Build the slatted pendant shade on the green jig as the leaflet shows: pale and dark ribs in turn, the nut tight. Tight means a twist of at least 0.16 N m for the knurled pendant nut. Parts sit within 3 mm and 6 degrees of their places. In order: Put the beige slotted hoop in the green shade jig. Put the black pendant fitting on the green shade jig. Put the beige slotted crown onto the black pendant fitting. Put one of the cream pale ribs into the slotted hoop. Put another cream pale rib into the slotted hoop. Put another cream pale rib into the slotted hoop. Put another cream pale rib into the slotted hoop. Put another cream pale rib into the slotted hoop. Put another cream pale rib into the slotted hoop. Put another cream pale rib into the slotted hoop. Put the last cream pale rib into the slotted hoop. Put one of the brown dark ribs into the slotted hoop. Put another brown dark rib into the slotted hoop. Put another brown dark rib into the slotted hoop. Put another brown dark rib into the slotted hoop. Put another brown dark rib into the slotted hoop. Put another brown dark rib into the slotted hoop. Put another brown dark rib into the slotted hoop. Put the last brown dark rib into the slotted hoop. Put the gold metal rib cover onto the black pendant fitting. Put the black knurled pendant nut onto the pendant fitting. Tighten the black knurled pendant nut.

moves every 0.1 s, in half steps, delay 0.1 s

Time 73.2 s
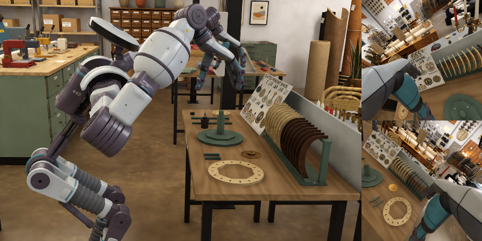C517 R532566562500600500595500530119t521486652i530630654m506630655e446589497 L563567706500600499405500470119t522514652i530370654m506370654e478546792

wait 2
L500502500
R500502500e492494498 Le500496500
Re486490497
Re484486497 Le498490502
Re484486497 Le498492504
Re482484497 Le498488504
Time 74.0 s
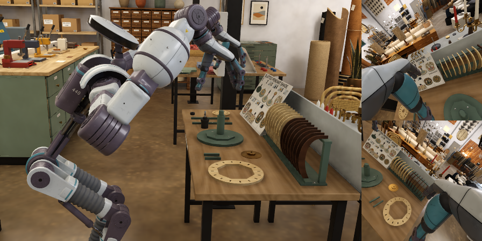C517 R532567562500600500595500530119t521486652i530630654m506630655e444587497 L563567706500600500405500470119t522514652i530370654m506370654e478545792

Re480480497 Le496486504
Re476478497 L500502500e496484504
R500502500e476476497 Le496484504
Re476474497 Le496482504
R500502500e476476497 Le498484504
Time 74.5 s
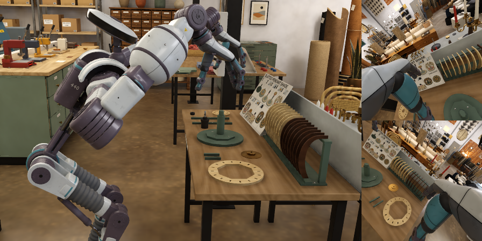C517 R532567562500600500596500530119t521486652i530630654m506630655e438581496 L563567706500600500405500470119t522514652i530370654m506370654e476540793

Re474472497 Le498480504
Re470468497 L500502500e496476504
Re474468497 Le496478504
Re476472497 Le498480504
Re474468497 Le496478504
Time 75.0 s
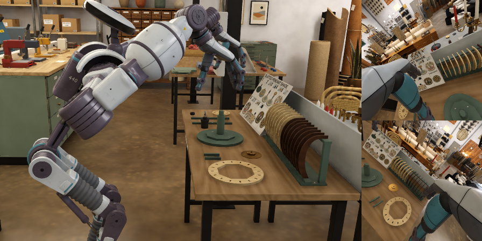C517 R532567562500600500595500530119t521486652i530630654m506630655e433574495 L563568706500600500405500470119t522514652i530370654m506370654e476535794

Re476468497 Le496478504
Re476468497 Le496478504
R500500500e476464497 L500502500e496474502
Re476462497 Le494472502
Re478466497 Le494474502
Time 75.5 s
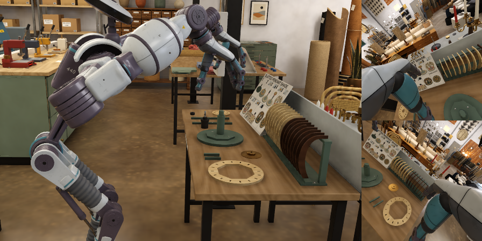C517 R532567562500600500595500530119t521486652i530630654m506630655e426566494 L563568706500600500405500470119t522514652i530370654m506370654e475529795

Re480466497 Le494476502
Re478462497 Le494472500
Re478458497 Le492468500
Re480458497 Le492468498
Re484464497 Le492472498
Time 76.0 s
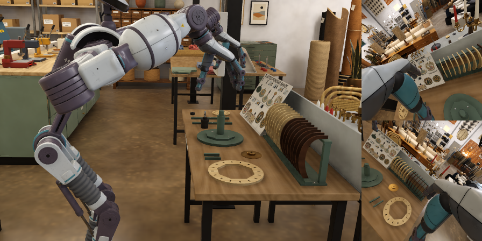C517 R532567562500600500595500530119t521486652i530630654m506630655e421556493 L564568706500600500405500470119t522514652i530370654m506370654e473521795

Re488468497 L500500500e492476498
Re486464495 Le490470496
Re486458495 L500498500e488464493
R500500498e486458495 Le486464491
Re490468496 L498500500e488472493
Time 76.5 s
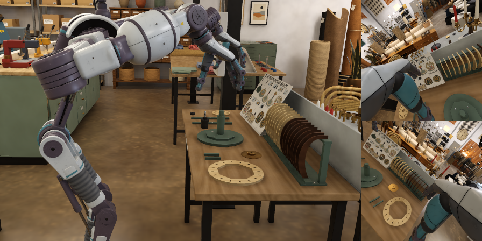C517 R532567562500600500595500530119t521486652i530630654m506630655e416544492 L564567706500600500405500470119t522514652i530370654m506370654e470512793

R500498500e494476496 Le490478494
R500500500e496482498 L498504500e492486496
R502494500e496484498 L502492500e492484496
Re498488498 Le494488498
L500496500
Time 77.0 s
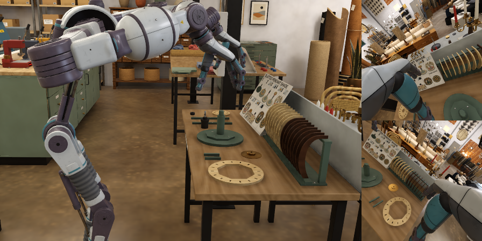C517 R532567562500600501595500530119t521486652i530630654m506630655e415539491 L563567706500600500405500470119t522514652i530370654m506370654e468507792

hold
hold
L500496500
hold
hold
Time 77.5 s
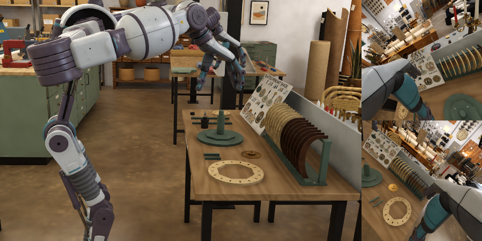C517 R532567562500600501595500530119t521486652i530630654m506630655e415538491 L563567706500600500405500470119t522514652i530370654m506370654e468507791

hold
Ri498500500m500490500
Ri496500500m500463493
Ri493500499m501436468
Ri494500499m502441450
Rm503467450
hold
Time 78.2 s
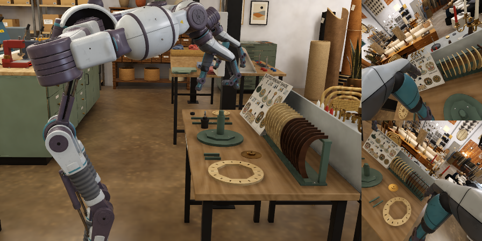C517 R532567562500600501595500530090t521486652i523629653m507565623e415538491 L563567706500600500405500470119t521514652i530370654m506370654e468507791

hold
Rm500499497
hold
R500506502t500503501i499490502
R500520504t500506501i499486502e498514500
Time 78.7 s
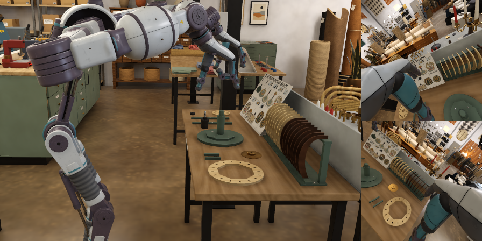C517 R532567562500600501595500530085t521486652i522629653m508554593e415538491 L563567706500600500405500470119t522514652i530370654m506370654e468507791

R502546506500498500500t500509501i500485501e498532502
R504574510500496500500t500510500i500489500e498546504
R505600512498496500500t500510500i500490500e500560508 Le502504500
R507606516500496498500t500510500i500490496e496554510
R505610518500494498500t500510500i501489490e494532506
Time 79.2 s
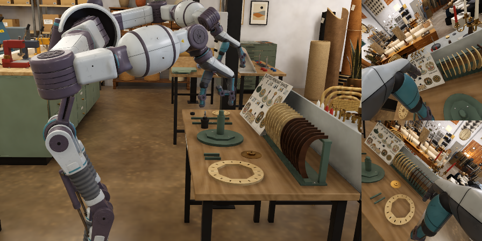C517 R534587565500600500595500532057t522502653i521605653m508554593e415550493 L564567706500600500405500470119t521514652i530370654m506370654e468506791

R503612516500494500500t500510499i502490485e500506502
R503612516500494500500t500510494i501496492e506498500
R505612516500496498500t501511487i501497492e512496501
R505616516500496498500t502511482i501498495e514512503
R505612516500494498500t501511494i501494495m501500498e520518505
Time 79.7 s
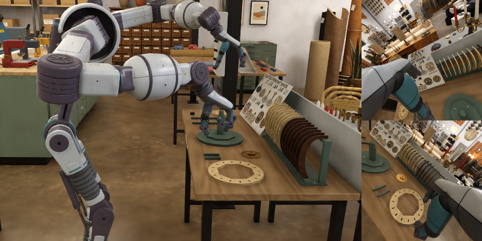C517 R534614569499600499593501537035t523519644i524594638m508554593e417550493 L563567706500600500405500470119t522514652i530370654m506370654e468506791

R507608516t499497503i500500499m501500500e532504503
R505608514500496498500t500499497i500501499
R505592512502496498500t501500493
R502566508
R502536506500498498500
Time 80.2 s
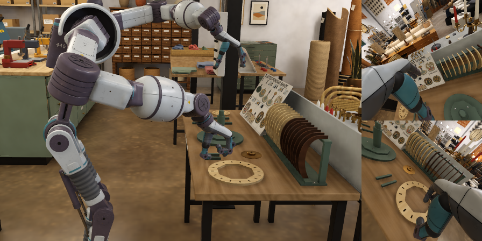C517 R536641573500600500591501540030t524524635i524593635m509554593e426551494 L564567706500600500405500470119t522514652i530370654m506370654e468506791

R500514502t500500499
R498504500500500500500
hold
hold
R502500500
hold
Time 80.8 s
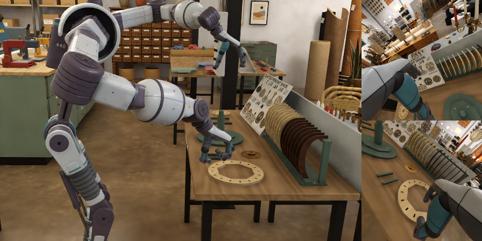C517 R536644573500600500591500541029t524524633i524593635m509554593e429550494 L563567706500600500405500470119t522514652i530370654m506370654e468506791

hold
hold
R500512500
R500528500
R500544498
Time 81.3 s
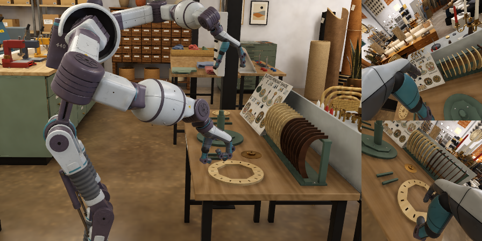C517 R536646573500600499591500541029t524524633i524593635m509554593e430550494 L563567706500600500405500470119t522514652i530370654m506370654e468506791

R502552498e530490503
R500552498
R500544500
R500532500
R500518502
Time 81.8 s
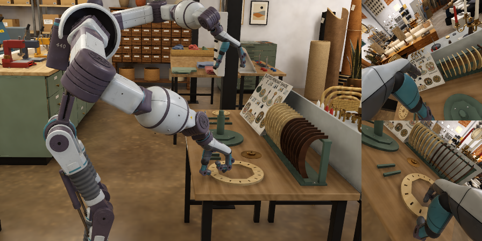C517 R536657573500600499591501541029t524524633i524593635m509554593e437548495 L564567706500600500405500470119t522514652i530370654m506370654e468506791

R500510500
R500506500
hold
Ri500500501
hold
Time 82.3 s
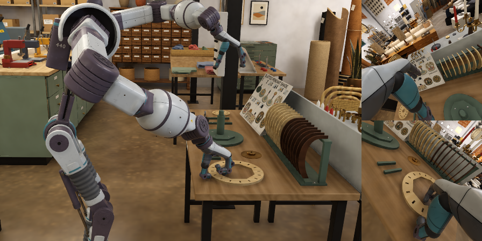C517 R536660573500600500591500541029t524524633i525592634m509554593e438549496 L563567706500600500405500470119t522514652i530370654m506370654e468506791

hold
Rt500503500i500497501
Rt500504500i500496501
Rt500504500i500496501
Rt500504500i500495500
Rt500503500i501495500
Rt500498500i501495500
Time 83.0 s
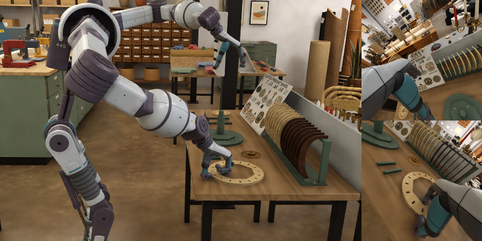C517 R536660573500600500591500541022t524529633i525587635m509554593e438549495 L563567706500600500405500470119t522514652i530370654m506370654e468506791

Ri500496501
Ri500496501
Ri500496501
Ri500495500
Ri500500501
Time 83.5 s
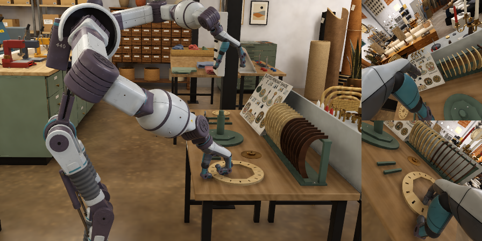C517 R536660573500600500591500541021t524526633i526581635m509554593e438549496 L563567706500600500405500470119t522514652i530370654m506370654e468506791

Rt500506499i500496499m500500498
Rt501514496i502490495m500500496
Rt502521493i504483491
Rt502520493i504481490m500500496
Rt502521492i504478489m500500496
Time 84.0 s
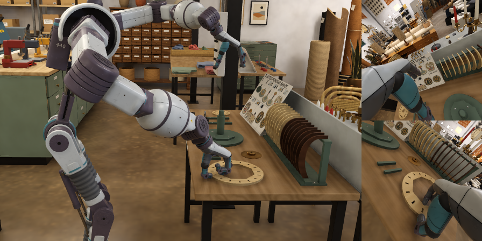C517 R536660573500600500591500541016t525531633i527580635m509554590e438549495 L563567706500600500405500470119t522514652i530370654m506370654e468506791

Rm500500496
Ri500477488m500500496
R498504500
R496502502m500500496
R496498504t503521490m500500496
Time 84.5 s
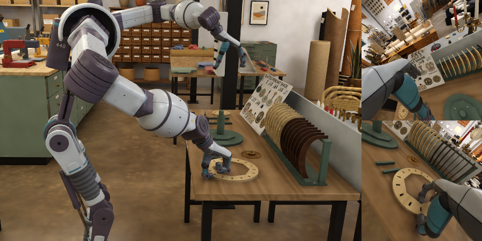C517 R536660573500600499592500540015t525532635i540579636m509554583e437549495 L563567706500600500405500470119t522514652i530370654m506370654e468506791

R496490504
R498478506i490478486m500501498
R497464516502492500500
R497454528500486500500t506519490i494476485m500501499
R498444546500480500500t505519491i503476487
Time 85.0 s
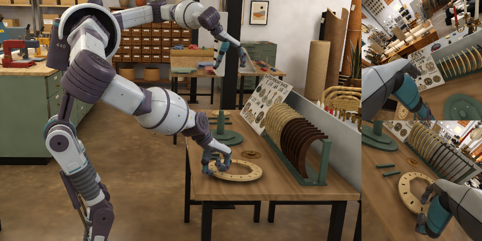C517 R536655574500600500591500541015t525533634i527581637m509555579e436548495 L563567706500600500405500470119t522514652i530370654m506370654e468506791

R501434566500474500500
R502428580500470500500
R504426588500468500500
R508428588502468502500
R512432591502468502500
